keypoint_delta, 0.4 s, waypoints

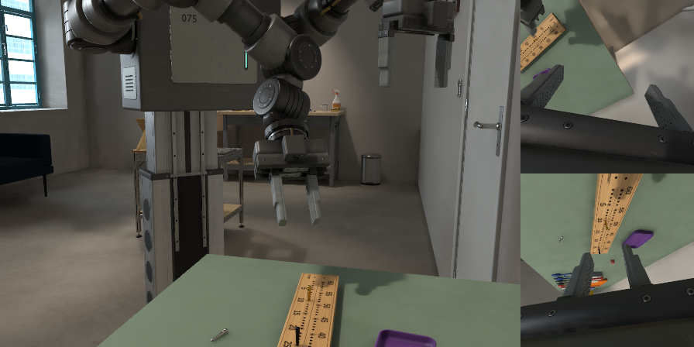R 57 175 674, 10 76 -64, 99 0 15, 39. L 247 -22 771, 0 100 0, 87 0 49, 110. Camera 296, 0 17 99, 100 0 0

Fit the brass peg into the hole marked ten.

done
